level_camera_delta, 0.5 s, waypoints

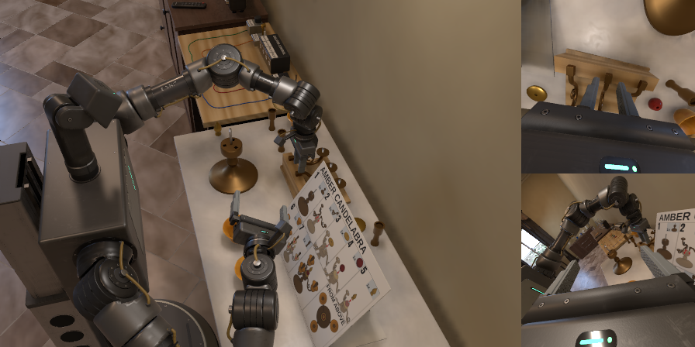R -8 879 747, 1 7 100, 91 42 -4, 110. L 114 1102 1099, -5 100 -1, -26 0 97, 32. Base. Camera 1215, -1 72 69, 100 1 0

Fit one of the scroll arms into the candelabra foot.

R500500500 L499533500500500500468 B500500500
